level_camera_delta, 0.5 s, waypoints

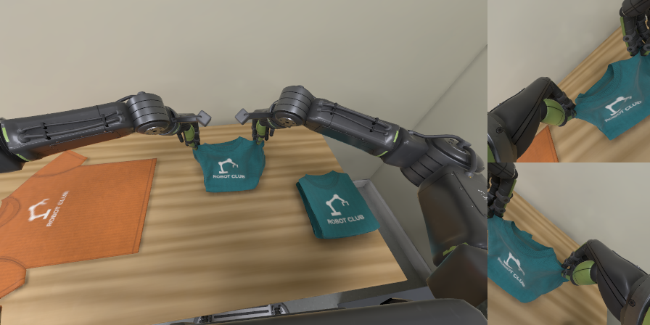R 46 416 441, -7 100 4, -26 -5 96, 0, tips 16 40 125, 23 54 126, 3 50 127, -13 47 121, -28 49 109. L -147 417 424, 8 100 4, -9 5 -100, 0, tips 14 -35 125, 19 -49 125, 4 -48 126, -13 -47 122, -28 -49 109. Base. Head -5 50. Camera 592, 0 77 64, 100 0 0

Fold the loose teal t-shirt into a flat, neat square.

R501498495500500500500t501523491i497486494m501492496r500500500l500500500 L500497495500500500500t503477492i500513495m501505498r500500500l500499500 B410500499 E499500
